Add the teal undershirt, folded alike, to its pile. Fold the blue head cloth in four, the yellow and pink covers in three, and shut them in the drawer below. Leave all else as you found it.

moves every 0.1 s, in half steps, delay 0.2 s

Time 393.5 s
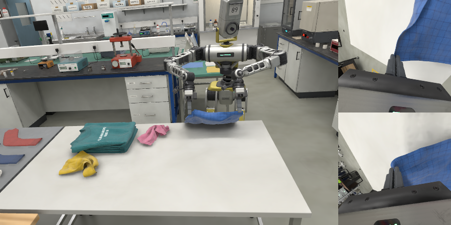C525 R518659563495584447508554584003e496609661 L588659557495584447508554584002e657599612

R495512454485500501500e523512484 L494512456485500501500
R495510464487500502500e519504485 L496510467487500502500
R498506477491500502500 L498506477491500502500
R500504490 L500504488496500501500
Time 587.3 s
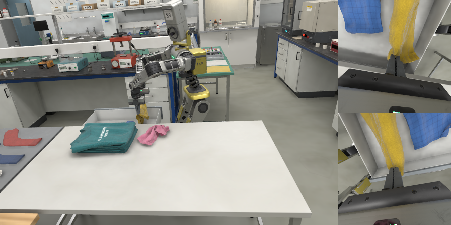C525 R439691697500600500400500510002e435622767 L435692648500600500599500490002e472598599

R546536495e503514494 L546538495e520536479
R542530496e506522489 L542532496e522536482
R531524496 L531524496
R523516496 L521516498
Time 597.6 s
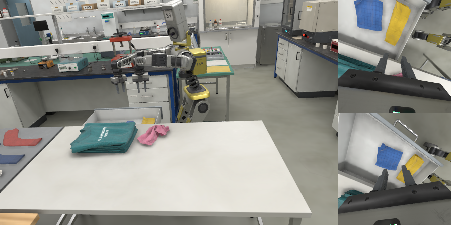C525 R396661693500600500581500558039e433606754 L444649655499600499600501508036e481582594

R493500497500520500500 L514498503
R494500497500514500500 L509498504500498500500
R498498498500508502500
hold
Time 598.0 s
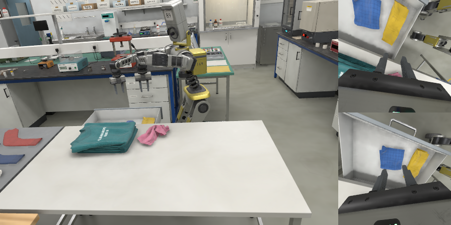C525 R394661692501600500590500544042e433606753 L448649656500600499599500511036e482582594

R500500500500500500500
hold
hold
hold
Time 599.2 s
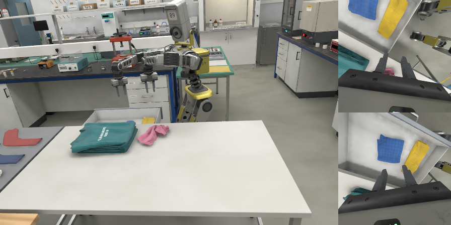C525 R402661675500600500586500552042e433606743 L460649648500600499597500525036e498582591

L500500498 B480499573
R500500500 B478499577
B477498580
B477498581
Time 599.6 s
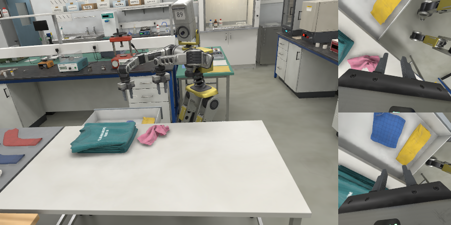C525 R419661652500600500573500568042e435606725 L482649637500600499590500544036e530582589

B477498580
B478498578
B479498575
B480499571
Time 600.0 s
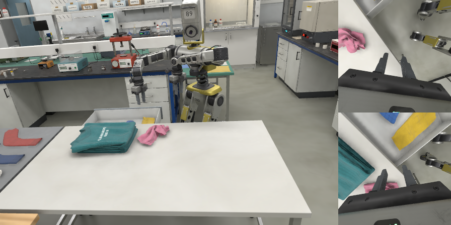C525 R445661630500600500554500584042e443606705 L510649631500600499576500565036e568582596

B481499565
B484499558
B486499549
R498500502 B489500540
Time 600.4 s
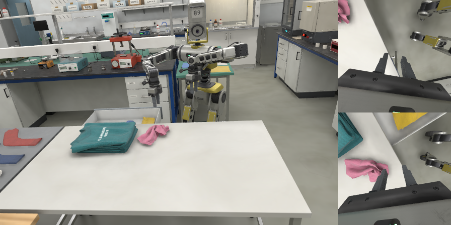C525 R471661617500600500536500593042e454606689 L534649631500600499561500579036e599582609

R498500502 L498500500 B491500531
B494500521
B497500510
R496502501 L498500502 B504500502
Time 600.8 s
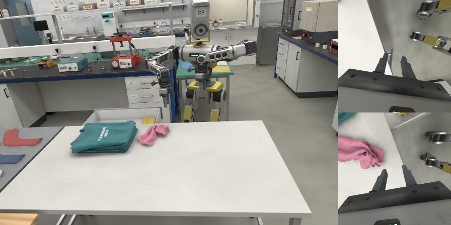C525 R486661612500600500525500597042e462606681 L547649633500600499552501585036e616582620

B514500499
R498502498 B527500499
B540500500
L499502496 B550500501
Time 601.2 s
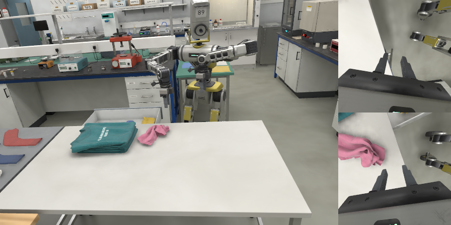C525 R485661609500600500524500597042e462606678 L546648630500600499551501586036e617582619

B557500500
B562500500
B564500500
B563500500
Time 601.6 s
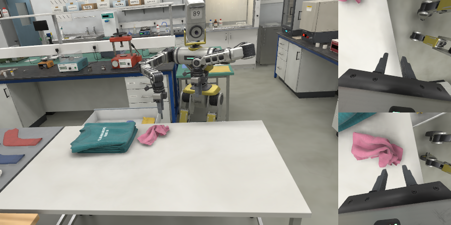C525 R473661586500600500524500597042e449606654 L534648607500600499551501586036e604582595

B559500500
B553500500
B544500500
B533500500
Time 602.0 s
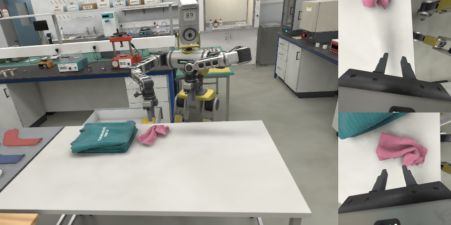C525 R462661566500600500524500597042e440606636 L523649587501600499551500586036e594582578

B521500500
hold
hold
hold
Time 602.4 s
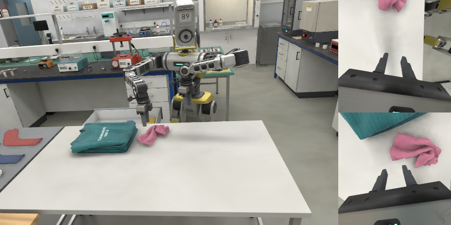C525 R456661554500600500524500597042e432606622 L517649575501600500551500586036e587582564

hold
hold
hold
hold
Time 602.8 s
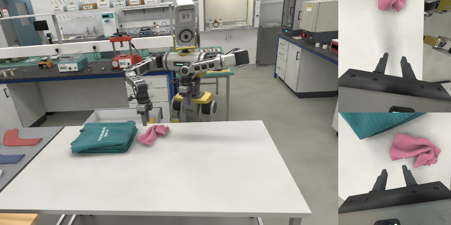C525 R456661555500600500524500597042e432606623 L517649576500600499551500586036e587582564

R500514498
R503530496
R505550495
R503562494
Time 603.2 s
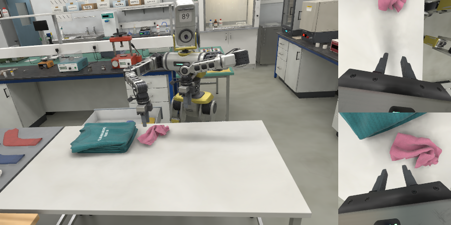C525 R456664554500600500524500597042e433608623 L517649576500600499551500586036e587582564

R503568494
R503568496
R502568498
R502566498
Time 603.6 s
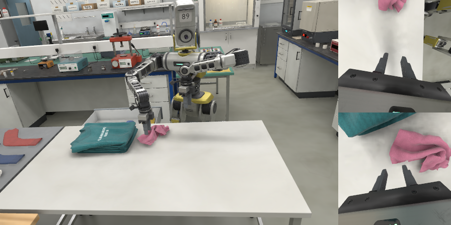C525 R457676553500600500524500597042e435613622 L517649576500600499551500586036e587582564

R500560498500498502500
R500552500
R500540500e510512500
R500528500
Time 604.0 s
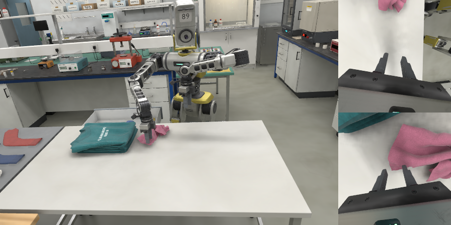C525 R457690553500600500524500597042e439621621 L517649576500600499551500586036e587582564

R500512500
hold
hold
hold
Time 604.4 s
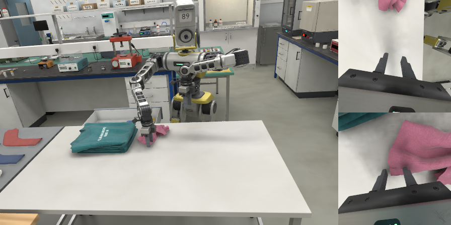C525 R457695553499600500524500597042e441623621 L517649576500600499551500586036e587582564

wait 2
R498502500
R498506500
R500508500
R502508500
R500508500
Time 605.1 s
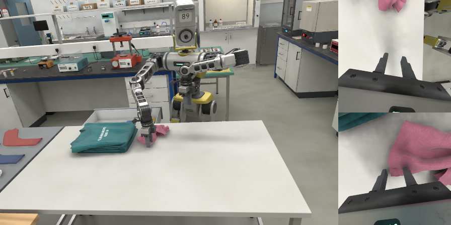C525 R457696553500600500524500597042e441623621 L517649576500600499551500586036e587582564

R500508500500500500492
hold
R500508500500500500490
R500508500500500500490
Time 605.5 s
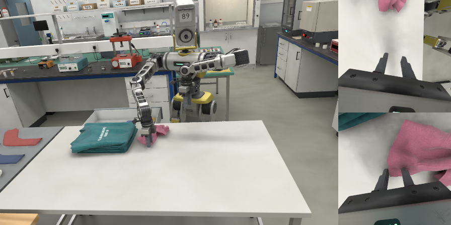C525 R457696553500600500524500597034e441624621 L517649576500600499551500586036e587582564

R500508500498500500495
hold
R500508500500500500491
hold
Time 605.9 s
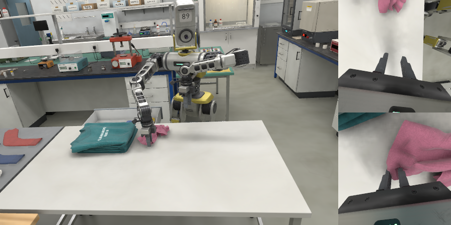C525 R457696553500600500524500597019e441624621 L517649576500600499551500586036e587582564

R500506500500500500497
hold
R500508500500500500495
hold
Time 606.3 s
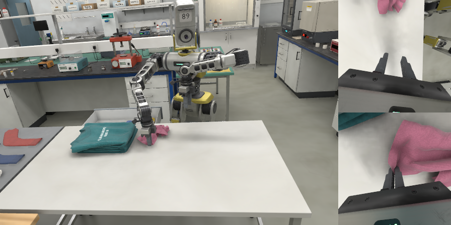C525 R457696553500600500524500597005e441624621 L517649576500600499551500586036e587582564

R500508502
hold
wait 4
R499486506500494502500 L496502499
R496466511500486502500 L494502499
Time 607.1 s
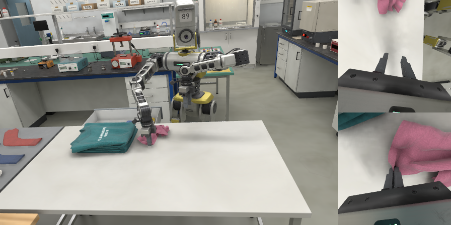C525 R457696553500600500524500597003e441624621 L517649576500600499551500586036e587582564

R493454515500476500500 L492502498502500500500
R493454517500470500500 L490502500
R493460517500466500500 L488502498
R493466515500464500500 L488502498
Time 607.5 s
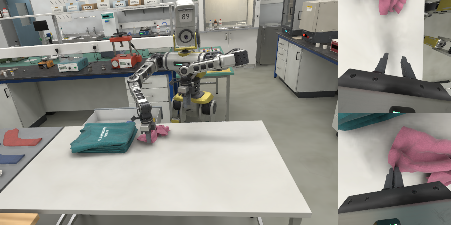C525 R457690555500600500514500599003e436621623 L516649576500600500551500586036e586582564

R493474515500464500500 L490502498
R493478513502464500500 L490502498
R493480513502464500500 L491502496
R491482513500464500500e482484511 L491504496
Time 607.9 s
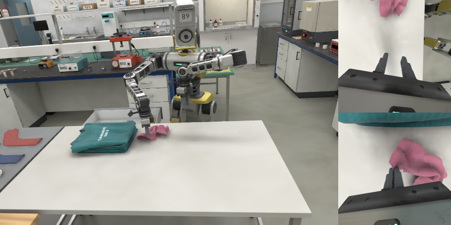C525 R455682558499600499488501599003e430617626 L514649576500600500551500586036e584582563

R491484513500464500500e481482513 L490504498
R491486513500464500500 L488504498
R491486513500464500500 L488504498
R491484513500464500500 L486504497
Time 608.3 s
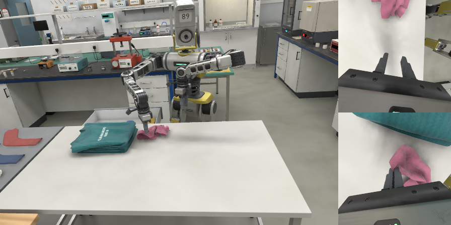C525 R454678561499600499462500592003e427614628 L512650575500600500551500586036e582582563

R489484514502464500500 L486504497500498500500
R491486515502464500500 L484504497
R491486515500464500500 L484504497
R491486517500464500500 L484504497
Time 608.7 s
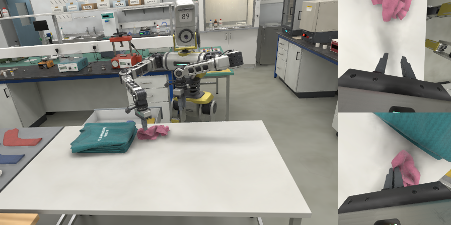C525 R452675564499600499439500579003e423613630 L509651574500600500551500586036e579582562

R489486516500464500500 L484504497
R489488514500464498500 L482504497
R489488514500466500500 L482506497
R489488514500466500500 L482506497
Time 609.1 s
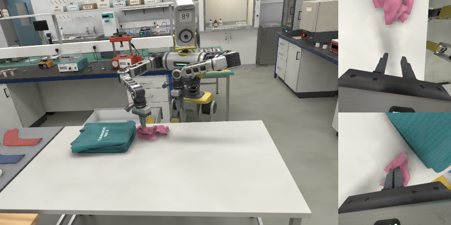C525 R449672567500600499420500560003e420611633 L505652574500600500550500586036e575583562

R489488514500464500500e488484510 L482504497
R489490514502464500500e487484514 L480504496
R488492512502464500500 L482506497500498500500
R488492510500464500500 L482506497
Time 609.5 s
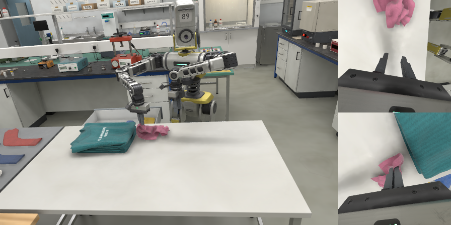C525 R447669570500600499407501537003e417609636 L502653573500600500550500586036e571583562

R488492508500464500500 L482506497
R486494508500464500500 L482506497
R487496506500464500500 L482506497
R487496502500464500500 L483504495
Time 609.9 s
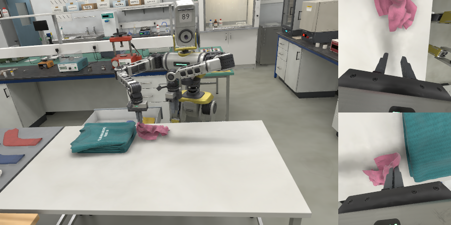C525 R445668573500600500401500511003e415608639 L498654572500600500550499587036e567584561

R487498502500464500500 L482506497
R485498501500464500500 L482506497500498500500
R485498501500464500500 L484506497
R487498502500464500500 L484506497
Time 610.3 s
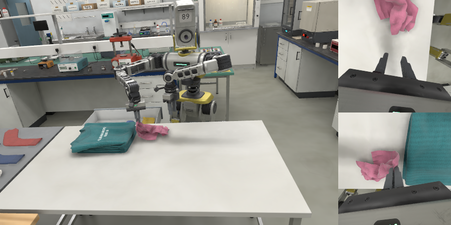C525 R442667573500600500401500484003e414608640 L494655571500600500550500587036e564585561

R487498502500464500500 L484506497
R487500502500464500500 L483506495500498502500
R485500501500464500500e497494504 L483506495
R485498501500464500500e497492504 L482508497500498500503
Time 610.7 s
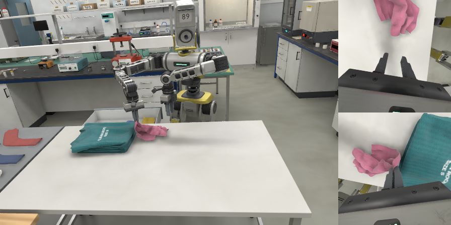C525 R438666574501600500411500455003e412608641 L490657570500600500549499587036e559587562

R485498501500464500500e497494504 L482508497
R487500502500464500500 L482508497
R487498502500464500500 L484506497
R485498501500464500500 L484506497500498500500
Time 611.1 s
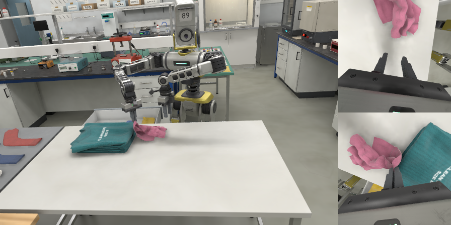C525 R436666574501600500424501436003e412607642 L487658570500600500548499588039e556587562

R485498501500464500500 L482508497
R485500501500466500500 L482508497
R487500502500468502500 L486506497
R490500500500472502500 L489504496
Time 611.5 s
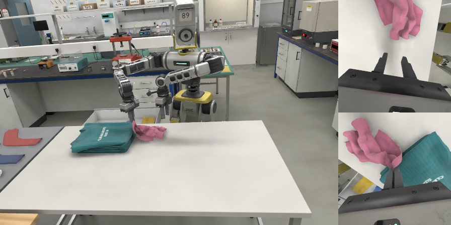C525 R433666574501600500446501416003e411607643 L482660569500600501547499588039e552588563

R492500500500478500500 L490504498
R494500501500486500500 L492504498500498500500
R498500502500492500500
hold
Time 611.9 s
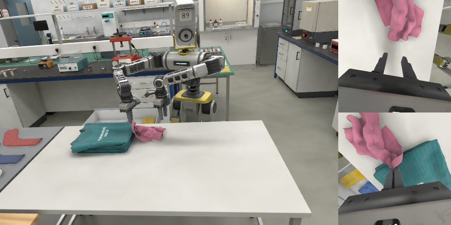C525 R431666575500600500462500408003e411607644 L480661568500600501547499588039e550589563

hold
hold
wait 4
R500498502497500493500 L487510495
R500496502494500489500 L473520491498498502500
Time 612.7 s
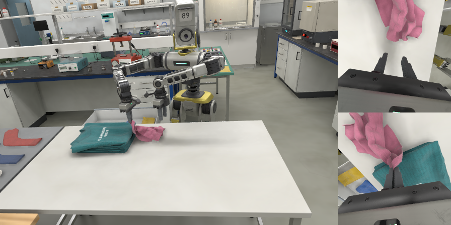C525 R430666575500600500465500406003e411607644 L480661568500600501546499589039e550589563

R500496502491500482500 L458534486498496500500
R501496504492500478500 L450542482500494500500
R499496504490500476500 L446548483500494500500
R499494504490500476500 L448550484500494502500
